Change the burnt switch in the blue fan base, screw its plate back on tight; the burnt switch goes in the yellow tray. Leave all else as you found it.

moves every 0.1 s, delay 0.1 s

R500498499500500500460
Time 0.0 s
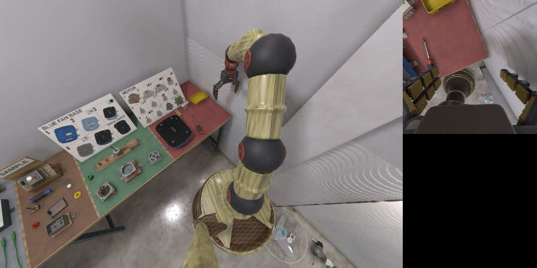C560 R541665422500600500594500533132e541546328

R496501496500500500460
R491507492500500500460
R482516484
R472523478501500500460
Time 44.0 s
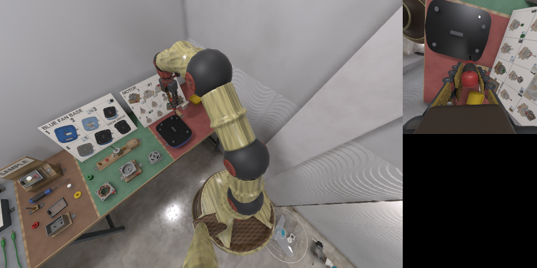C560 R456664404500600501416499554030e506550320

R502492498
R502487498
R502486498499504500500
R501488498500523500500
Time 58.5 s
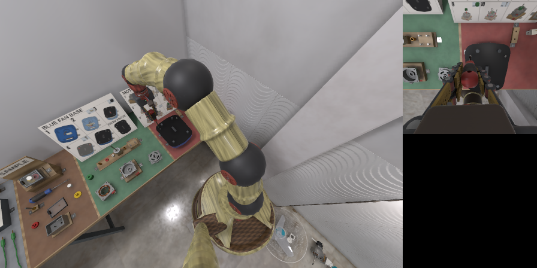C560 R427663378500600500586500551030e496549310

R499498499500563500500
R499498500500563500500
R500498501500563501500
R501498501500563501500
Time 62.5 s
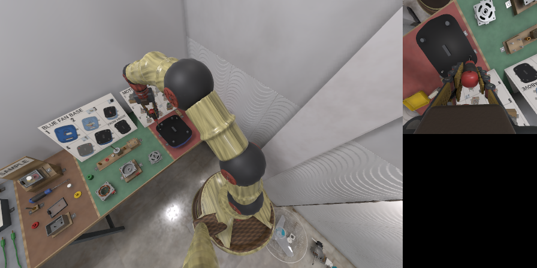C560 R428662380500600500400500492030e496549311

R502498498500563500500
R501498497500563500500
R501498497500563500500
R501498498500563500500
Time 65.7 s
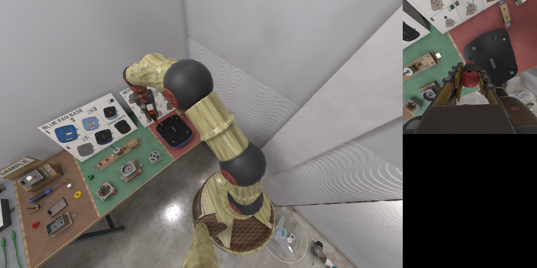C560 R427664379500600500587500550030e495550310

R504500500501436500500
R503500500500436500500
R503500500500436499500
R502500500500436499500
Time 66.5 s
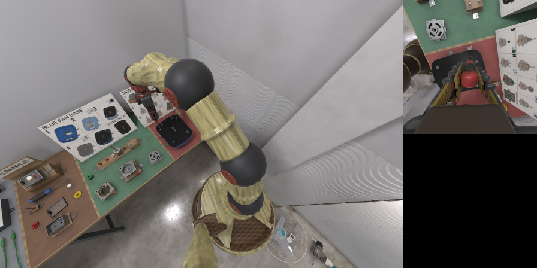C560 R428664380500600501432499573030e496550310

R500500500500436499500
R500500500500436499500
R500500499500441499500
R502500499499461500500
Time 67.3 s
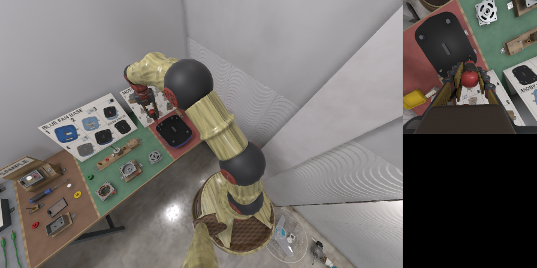C560 R428664380499600500405499470030e495550311

R502495498
R502491498499504500500
R503490498499524500500
R503493499500548500500
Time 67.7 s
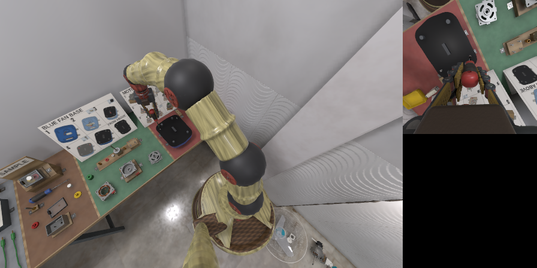C560 R428662380500600500403500475030e496549310

R503497499500561500500
R502498498500563500500
R501498498500563500500
R501498497500563500500
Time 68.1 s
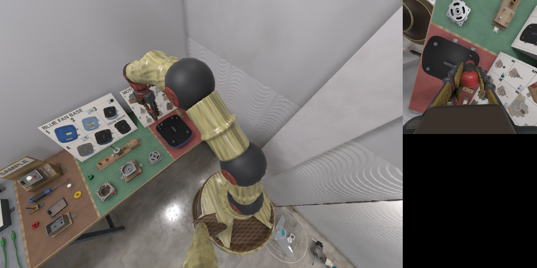C560 R428662380500600500411500546030e496549310

R501498497499563500500
R501498497499563500500
R500498498500563500500
R500498498500563500500
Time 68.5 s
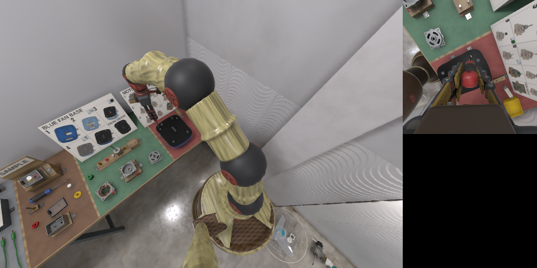C560 R428662379500600500480500598030e496549310

R500498498500563500500
R500498498500563501500
R499498498500563501500
R499498498500563500500
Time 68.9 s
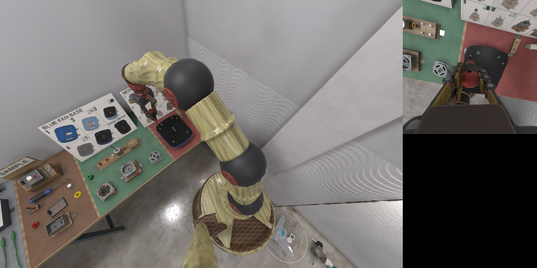C560 R427662378500600500572500569030e496549310

R499498499500563500500
R499498500500563500500
R500498500500563501500
R500498500500564501500
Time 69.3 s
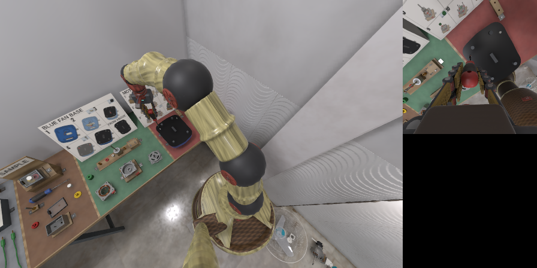C560 R426662378501600500599499487030e495550310

R501498501500564501500
R501498501500563500500
R501498501500563500500
R501499501500559500500
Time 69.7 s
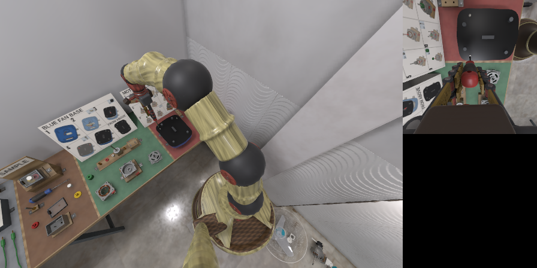C560 R426662379500600500551500414030e495550310

R502503500500538501500
R502507499500511501500
R502506499500478500500
R501502497500452500500
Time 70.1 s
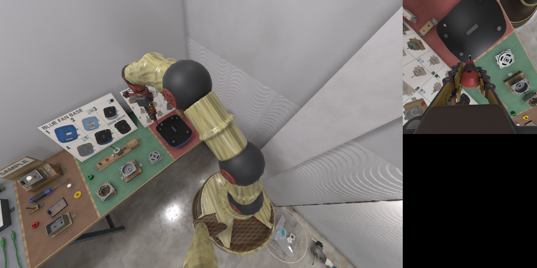C560 R426664379500600500510500400030e495550311

R502501497500439500500
R503500497500437500500
R504500498500436500500
R504500498500436500500
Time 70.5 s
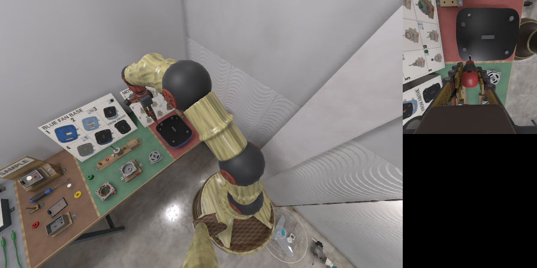C560 R426664379500600500575500434030e494550311

R504500498500436500500
R504500498500436500500
R504500499500436500500
R504500499500436500500
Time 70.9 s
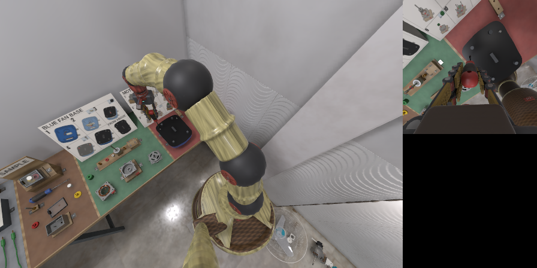C560 R427664378500600500596500529030e495550310

R504500500500436500500
R504500500500436500500
R503500500500436500500
R503500500500436500500
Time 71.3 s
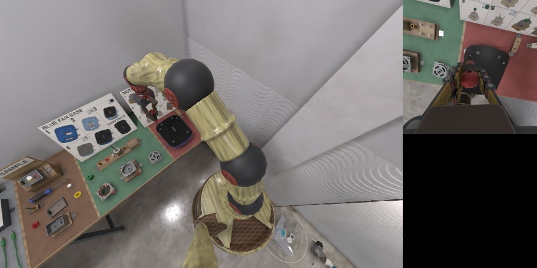C560 R428664379500600500537500593030e496549310

R502500500500436500500
R502500500500436500500
R501500500500436500500
R501500500500436500500
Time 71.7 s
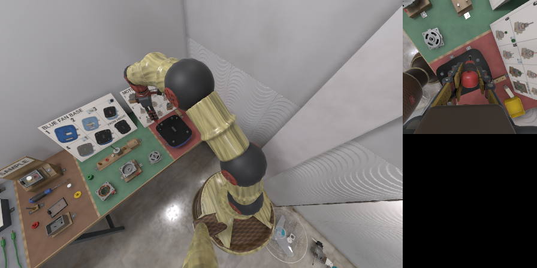C560 R428664379500600500461500592030e496550310

R501500500500436500500
R501500500500436500500
R500500499500436499500
R500500499500440499500
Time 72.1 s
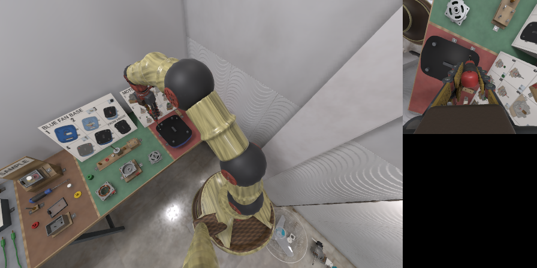C560 R428664380500600501401499516030e496550311

R501500499499461499500
R502500499499484500500
hold
hold
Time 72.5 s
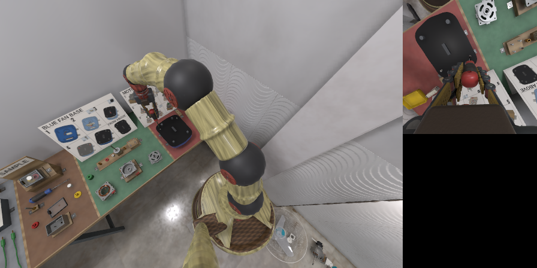C560 R428664380500600501404500471030e495550311

R502495498
R502491498499503499500
R503490498499524500500
R503494499499548500500
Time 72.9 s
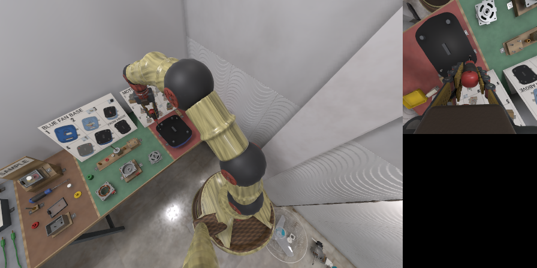C560 R428663380500600500404500472030e496550310

R503497499500561500500
R502498498500563500500
R502498497500563500500
R502498497500563500500
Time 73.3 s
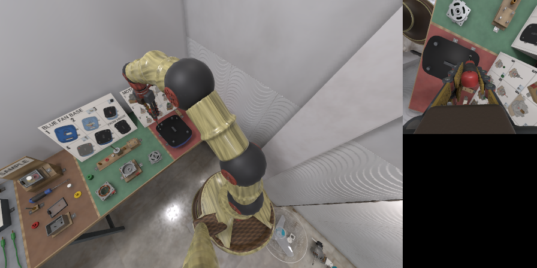C560 R428662380500600500417500556030e496549310

R501498498500563500500
R500498498500563500500
R500498498500563500500
R500498497500563500500
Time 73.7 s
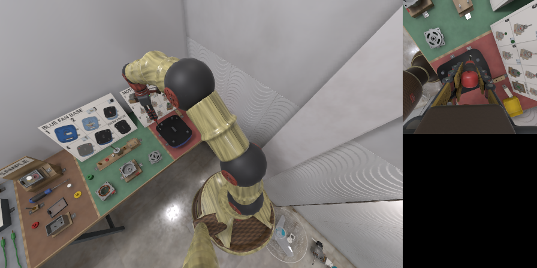C560 R428662379501600500492500600030e496549310

R500498497500563501500
R500498498500563501500
R500498499500563501500
R499498499499563500500
